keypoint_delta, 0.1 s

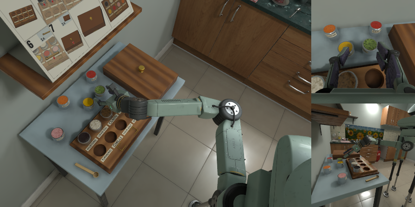R -112 922 550, -60 58 54, 67 0 74, 67. Base. Camera 1775, 11 86 49, 99 -13 0

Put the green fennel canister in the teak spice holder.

R488503529499500503510500505 B500500500
